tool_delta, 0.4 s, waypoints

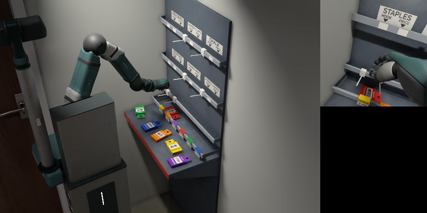R -30 1125 1790, 8 85 52, 91 -28 31, 0, tips 23 57 117, 21 91 125, 6 43 74. Base. Camera 1287, -2 57 82, 100 3 0

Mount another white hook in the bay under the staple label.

R500500500500500500500t500500500i501500500m500500500 B536500500
